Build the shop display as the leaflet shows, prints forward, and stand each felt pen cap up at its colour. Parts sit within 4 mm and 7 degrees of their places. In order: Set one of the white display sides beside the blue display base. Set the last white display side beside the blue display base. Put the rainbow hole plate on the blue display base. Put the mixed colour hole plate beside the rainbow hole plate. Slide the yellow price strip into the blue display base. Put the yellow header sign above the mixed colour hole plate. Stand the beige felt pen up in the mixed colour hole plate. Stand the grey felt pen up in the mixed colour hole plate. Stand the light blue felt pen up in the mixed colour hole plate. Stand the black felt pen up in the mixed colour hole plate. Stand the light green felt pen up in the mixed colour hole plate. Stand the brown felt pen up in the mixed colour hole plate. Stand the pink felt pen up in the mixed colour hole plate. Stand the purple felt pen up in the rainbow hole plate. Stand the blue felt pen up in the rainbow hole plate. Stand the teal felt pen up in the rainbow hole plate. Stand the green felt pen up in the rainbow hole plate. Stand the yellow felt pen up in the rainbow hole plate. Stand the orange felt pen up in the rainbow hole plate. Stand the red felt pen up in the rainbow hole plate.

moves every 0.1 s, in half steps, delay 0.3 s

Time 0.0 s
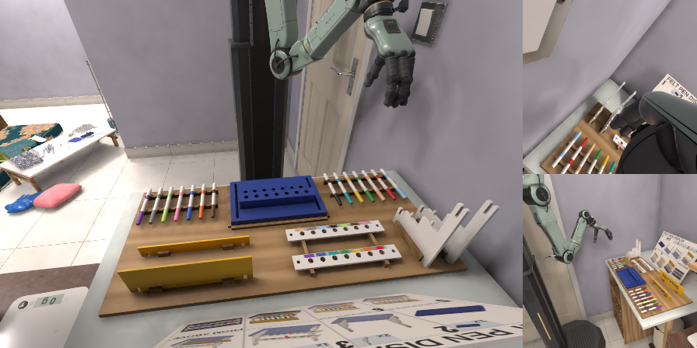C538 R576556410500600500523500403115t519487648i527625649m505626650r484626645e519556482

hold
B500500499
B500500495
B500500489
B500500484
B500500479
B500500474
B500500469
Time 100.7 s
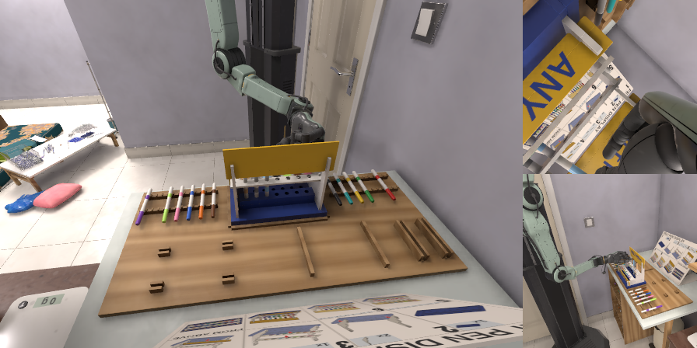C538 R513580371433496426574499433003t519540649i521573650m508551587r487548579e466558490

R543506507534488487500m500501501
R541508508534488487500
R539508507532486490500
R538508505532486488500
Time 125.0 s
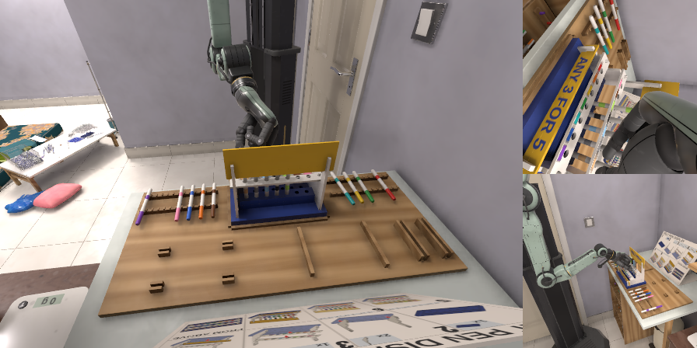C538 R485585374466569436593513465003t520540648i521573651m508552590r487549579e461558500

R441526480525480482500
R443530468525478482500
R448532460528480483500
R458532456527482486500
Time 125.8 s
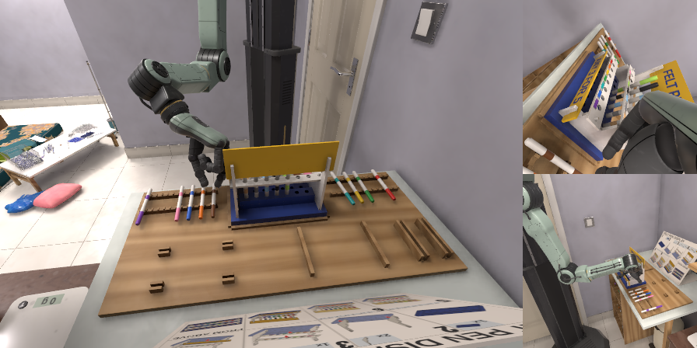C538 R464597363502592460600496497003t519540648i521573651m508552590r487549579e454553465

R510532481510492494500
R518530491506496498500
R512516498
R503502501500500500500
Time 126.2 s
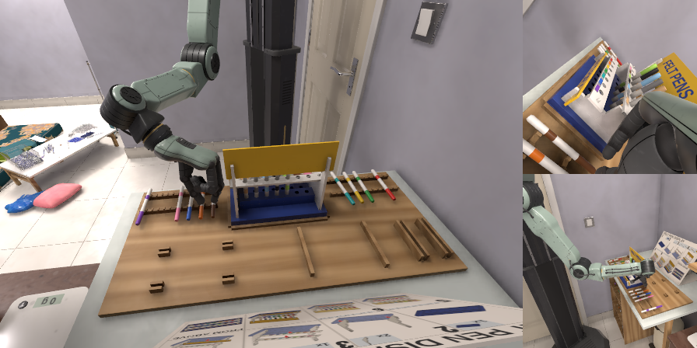C538 R464604357512595472599489505003t519540648i521573651m508552590r487549579e449547449

hold
R500500500
R500506500
R500520500
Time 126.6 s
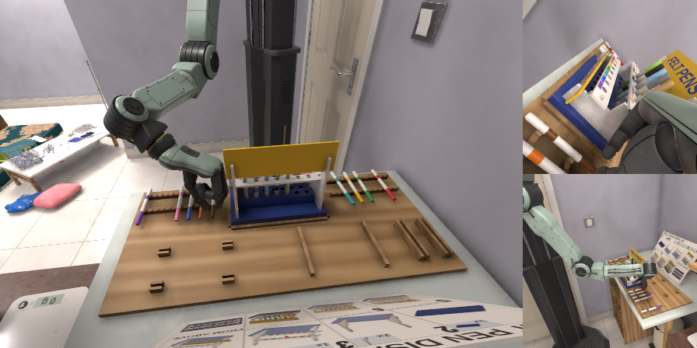C538 R465606357512596474599489506003t520540648i521573651m508552590r487549579e450546448

R500528500
R500524500
R500518500
R500510500
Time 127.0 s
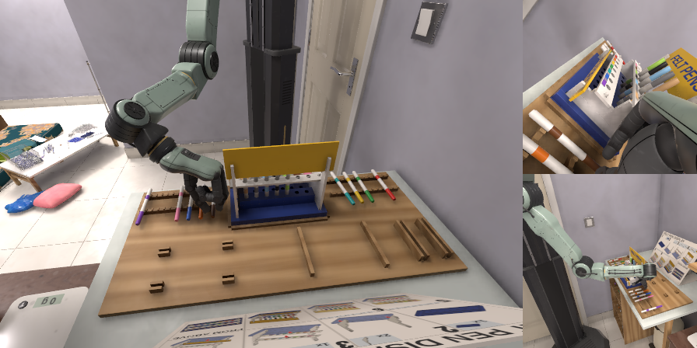C538 R466610357512596474599489506003t520540648i521573651m508552590r487549579e450546447

R500504500
hold
hold
Rt500502500i501495499
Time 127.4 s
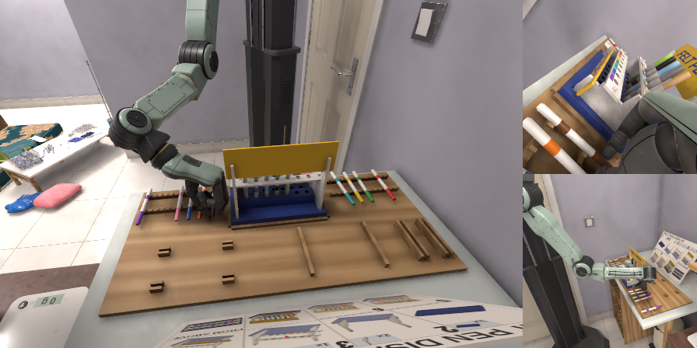C538 R465612357512596474599489506003t520540648i521573651m508552590r487549579e449546447

Rt500504500i501493499
Ri501494500
Rt500499500i500499500
Rt500503499i500497499m500500499r500500499
Rt501506498i501494497m500499496r500500496
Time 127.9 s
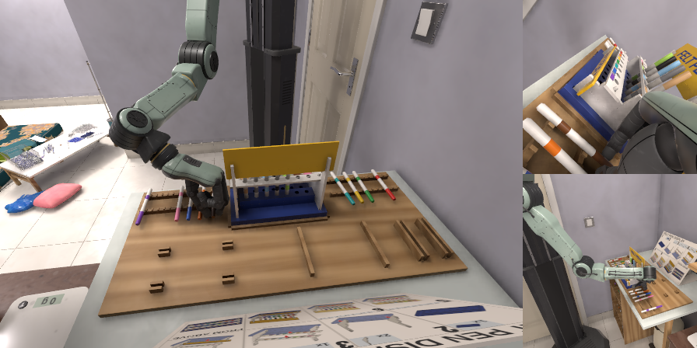C538 R465613357512596474599489506000t520542649i522569650m508552590r487549579e449546447

R498492501i501495498
R496470501t501507498i501494498m500500496r500500496
R487452505497504503500m500500496r500500497
R470450516490510506500m500500496r500500497
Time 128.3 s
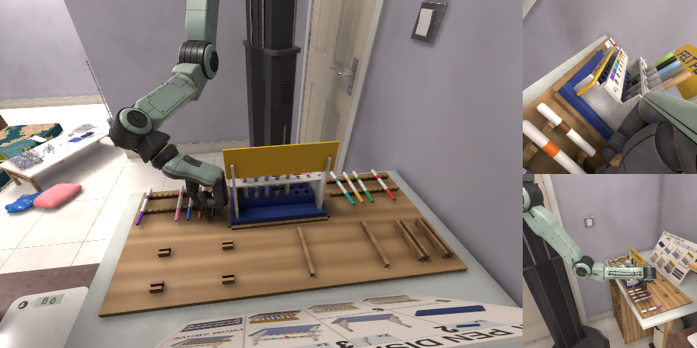C538 R465612357512596474599489506000t520542648i522567650m508552587r487549577e449546447

R459454527484514508500t500506499m500500496r500501497
R467458532481516512500
R483462534480518516500m500500497r500501497
R510462532480520521500
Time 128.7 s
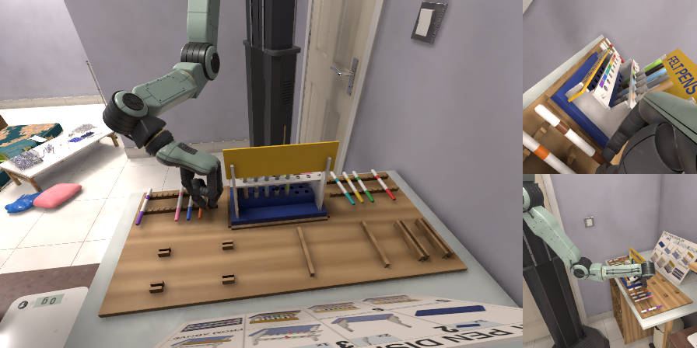C538 R461603359508594468600492501000t520543648i522567650m508552583r487549573e450550456

R541460529478520521500t501506498m500501498r500501498
R568458525476518522500
R581456522476516522500
R582458518475514518500
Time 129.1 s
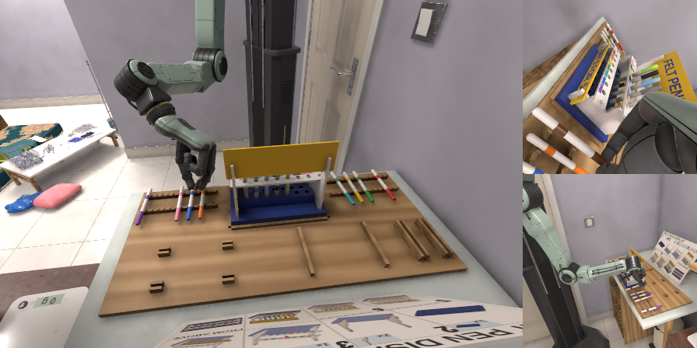C538 R459593365490588454599504487000t519543649i522567650m508552579r487550570e457556474

R577460516473514514500
R570464516472514515500
R565466514469512514500
R562466511466510513500
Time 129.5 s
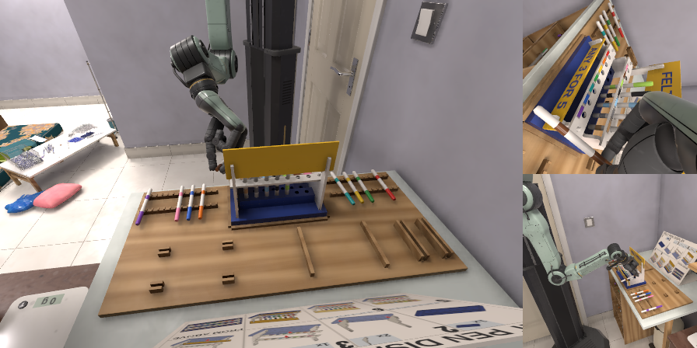C538 R475584369471576441595516473000t520543648i522568650m508553579r487551569e462558490

R558470506466508513500
R553474503468508512500
R550476502468506510500
R549478500468504510500
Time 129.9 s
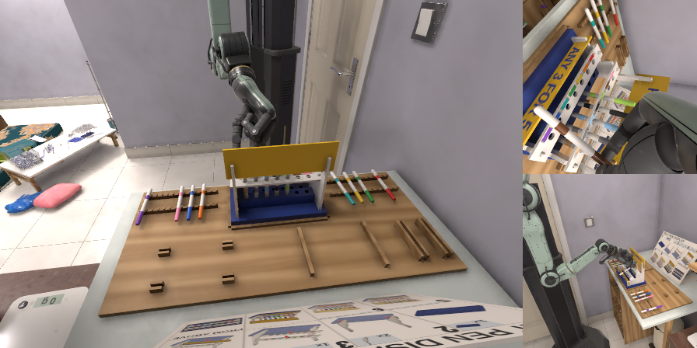C538 R489575371457557429590518460000t520543648i522568650m508553579r487551569e460558499

R547480499469504508500
R544482498471504507500
R542484497471502507500
R539486496471502507500
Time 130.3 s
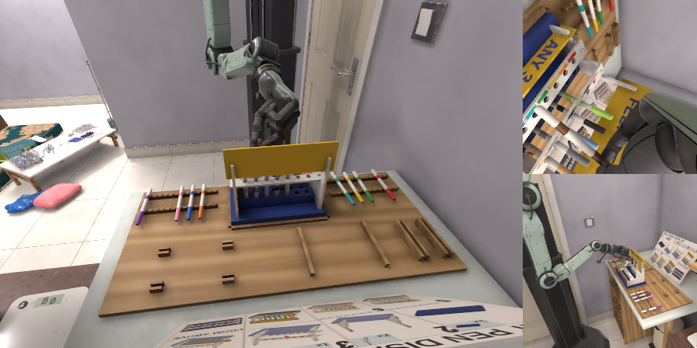C538 R501568371449532420586513451000t520543648i522568650m508553579r487551569e457558500

R537488496471502507500
R535488495471500507500
R531488497471500507500
R528488496472502506500
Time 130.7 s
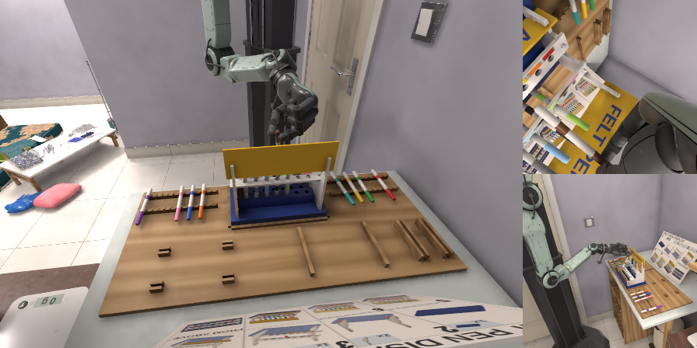C538 R509564370447514417584507447000t520543648i522568650m508553579r487551569e458558498

R525488493471502509500
R522492490471504509500
R521498492471504507500
R517506494474502506500
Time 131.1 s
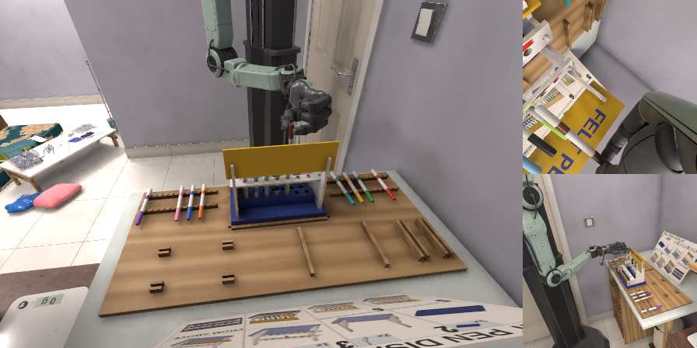C538 R515561369445493416584499445000t520543648i522568650m508553579r487551569e461558494

R512520498484498504500
R506522500492498501500
R500512500
hold
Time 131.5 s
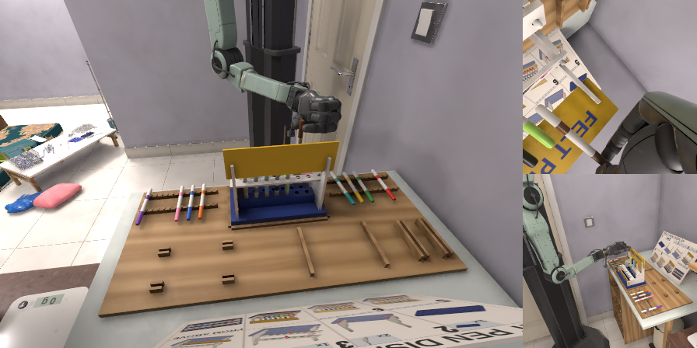C538 R520561368445474421583492445000t520543648i522568650m508553579r487551569e466558490

hold
hold
hold
R500508500
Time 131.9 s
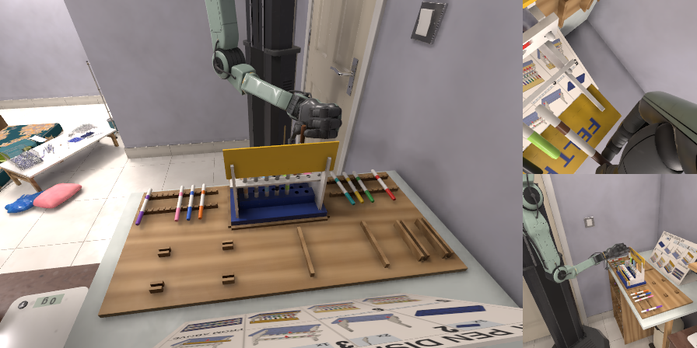C538 R520563368445473421583491445000t520543648i522568650m508553579r487551569e466558489

R499514498
R499514498
R500512500
R500510500
R500508500
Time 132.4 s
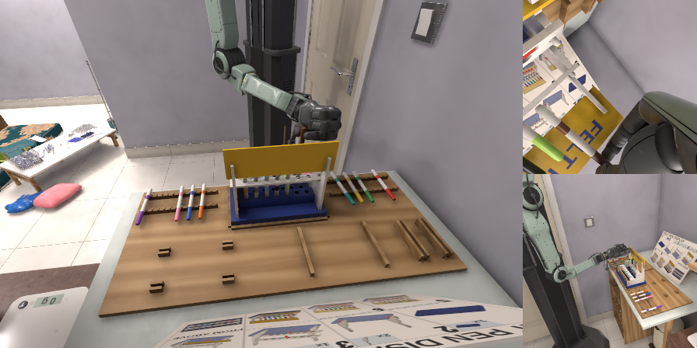C538 R520565367445473421583491445000t520543648i522568650m508553579r487551569e467558489

hold
hold
hold
R500526500
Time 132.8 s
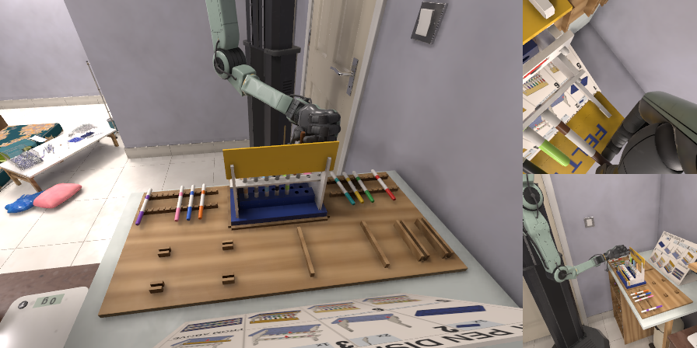C538 R520567368445473421583491445000t520543648i522568650m508553579r487551569e467558488

R500552500
R500556500
R500546500t501505499i500496499m500500499
R500534500t500502500i500499500m500500499
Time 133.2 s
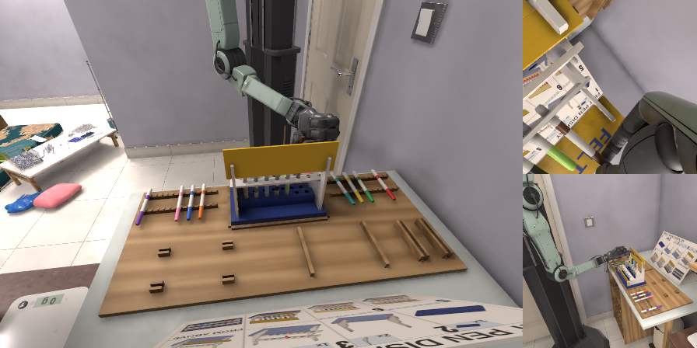C538 R520573368445473421583491445000t520543648i522568650m508553579r487551569e469558487

R500522500t500499500i500501500m500500501
R500512500m500500501
R500504500t500499500
Rt500499500i500501500
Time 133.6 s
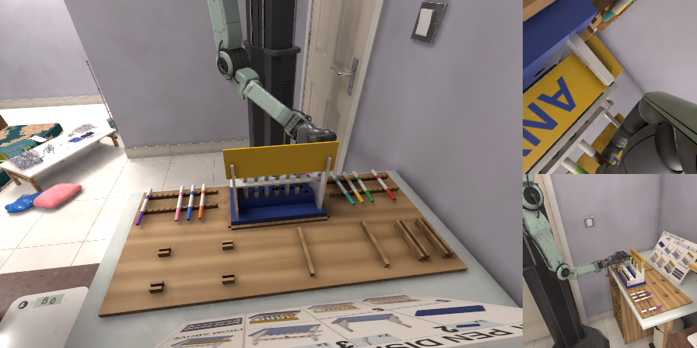C538 R520580367445472421583491445000t519542649i522569650m508553578r487551569e471557485

Rt500499500
hold
R507494512502502499500i500501500r500500501
R516484526i499502500m500498504r500499505
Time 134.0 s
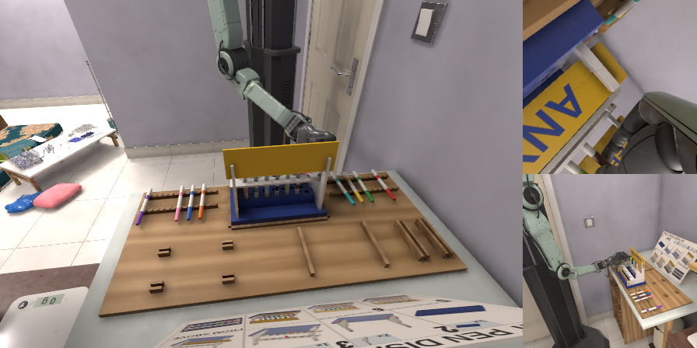C538 R520581367445473421583491445002t519541649i522569650m508553579r487551569e471557484

R514474525508508499500m500498505r500499506
R504468516516516498500m500500504r500499507
R497464503523516498500i500501500m500500503r500499506
R494462496529516497500m500500503
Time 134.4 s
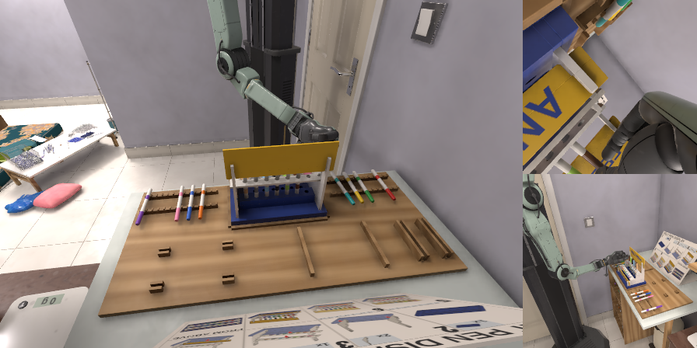C538 R522578371443475422581493442002t519540649i521571650m508551582r487550573e470557487

R489460489531516497500m500500503
R489456487532514494500m500500503
R484456485534512493500m500500503
R478456483534512493500m499501503
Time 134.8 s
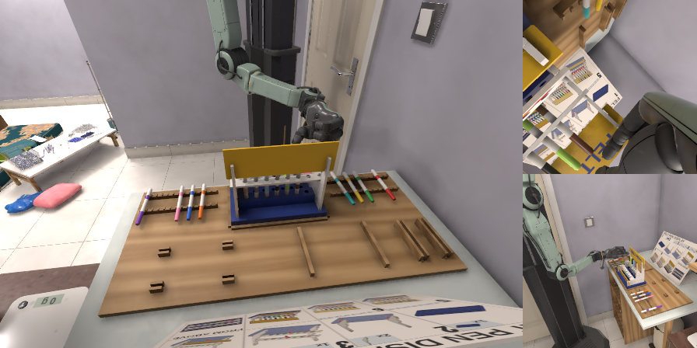C538 R520571371433492426574504433002t519540649i521572650m508552586r487549579e470557487

R471462481535512495500
R468466478535510495500
R467472474536508493500
R463474471536506493500
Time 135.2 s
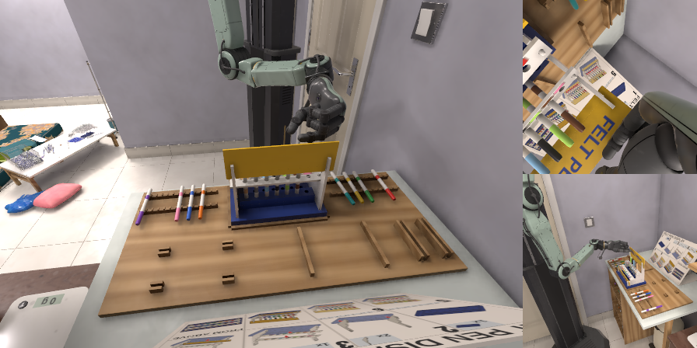C538 R515562368427513433568520429003t519540649i521572650m508552590r487549579e474557483

R458480469536502493500
R455486466537500490500
R449494462536500488500
R446500459534498487500
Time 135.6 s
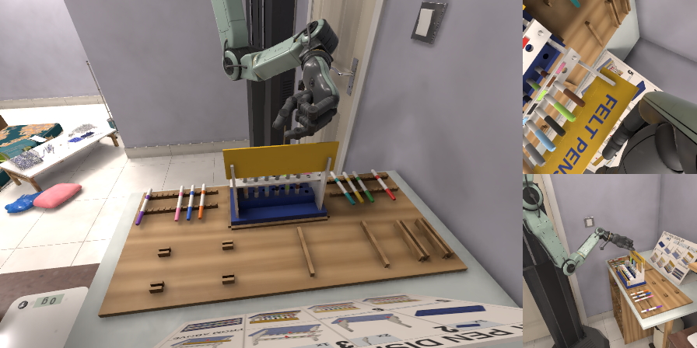C538 R507558362425534442567535434003t519540649i521572650m507553590r487549579e478555474

R443506458533496485500
R441512458532496483500
R438518462531494482500
R436522462531492480500
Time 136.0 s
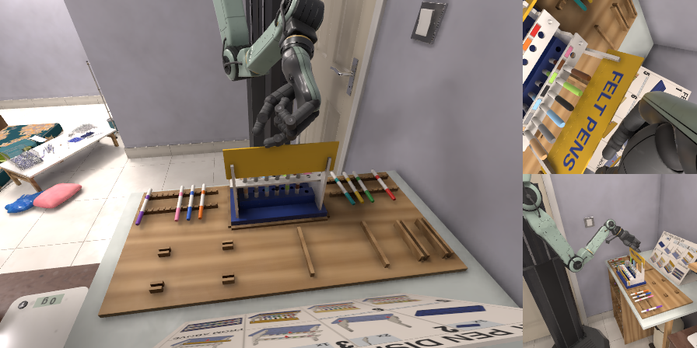C538 R496559353431554453572545447003t519540649i521572650m507553590r487549579e479551461

R435526465528490478500
R433530470527490477500
R432534479527490475500
R432538483524488474500
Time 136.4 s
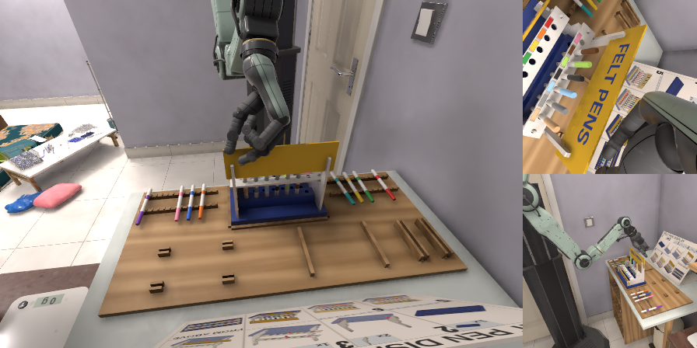C538 R482564345442573464581545462003t519540649i521572650m507553590r487549579e473546448

R431542488522488472500
R431544494520488473500
R430550503519486471500
R431554509519484471500
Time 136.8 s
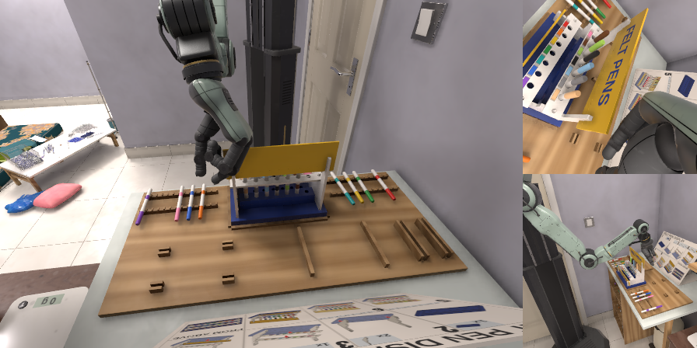C538 R468574342461589475591534477003t519540649i521572650m507553590r487549579e462542438

R432560519517484472500
R435564527515484473500
R442566533512484476500
R452564536508486477500
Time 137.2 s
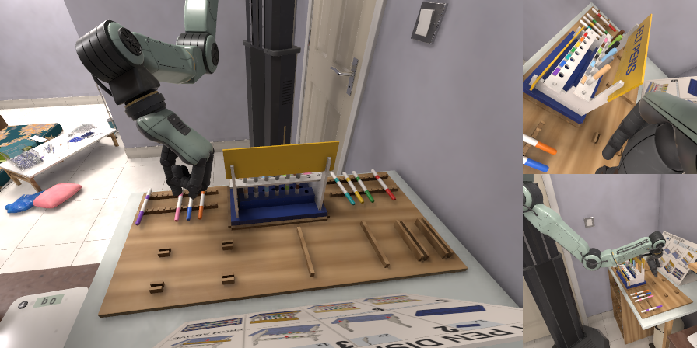C538 R454586344484598485598515492003t519540649i521572650m507553590r487549579e450537433

R463562531508488482500
R476556522505492490500
R490540512502496495500
R498520507
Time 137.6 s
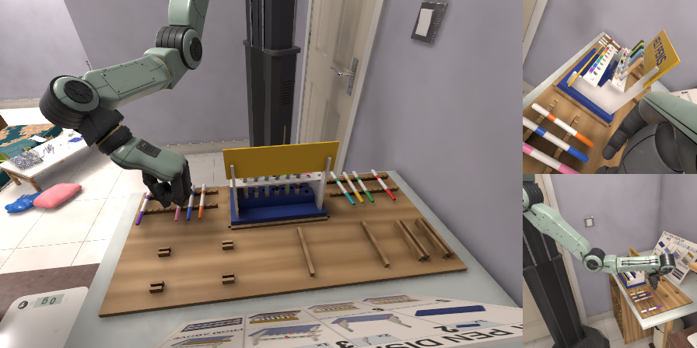C538 R444601352502600493600498504003t519540649i521572650m507553590r487549579e440533430

hold
hold
R500504500
R502510499498498501500
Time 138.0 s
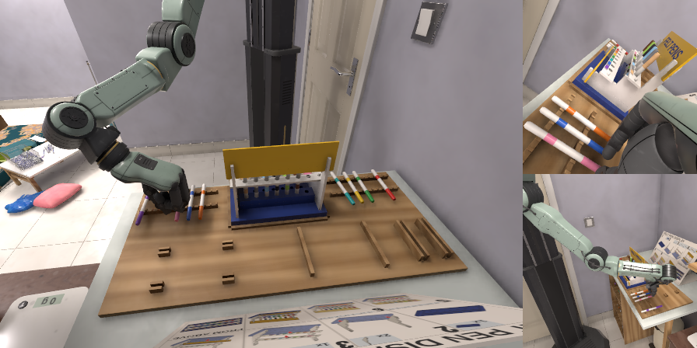C538 R443606353505600494600496506003t519540649i521572650m507553590r487549579e438531429

R502514499
R500518500501498502500
R500520500
R501520502
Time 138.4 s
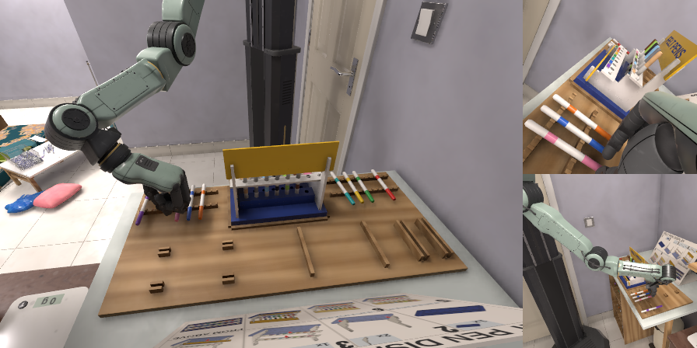C538 R443609353504600493600496507003t519540649i521572650m507553590r487549579e438531429

R498514501
hold
R500500500
Rt500501500i500498500
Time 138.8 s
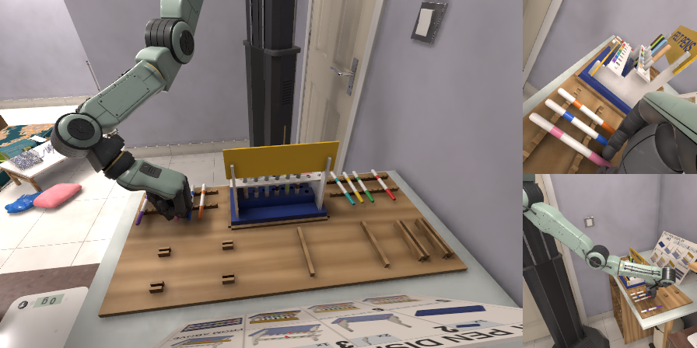C538 R443612354504600494600497507003t519540649i521572650m507553590r487549579e438529427

Rt500505500i500495500
hold
Rt500504500i501495500
Rt500502499i500497499
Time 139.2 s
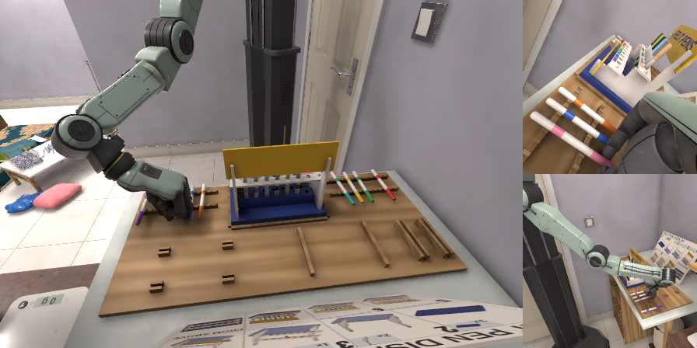C538 R443612354504600493600497507001t519542649i521570650m507553590r487549579e438529427

Rt501505498i501493497m501500496r500500498
R500496500t501506498r500500496
R499478498t501508498i501493498
R502458499497502499500m500500496r500500497
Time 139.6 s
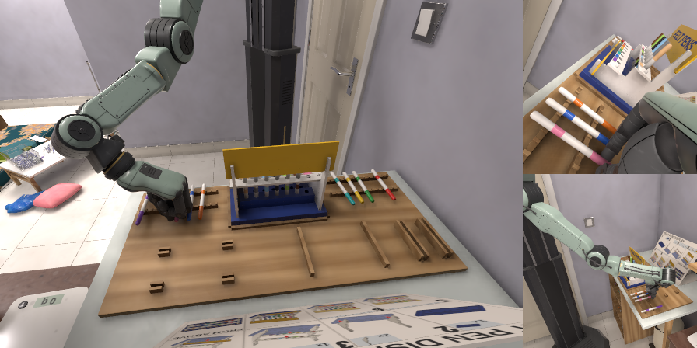C538 R443612354504600493600497507000t519543649i522568650m508553589r487549579e438529427

R509450501494504500500r500500497
R514452503493504503500m500500496r500500497
R519452504489506504500m500500496r500500497
R522454507486508503500r500501497
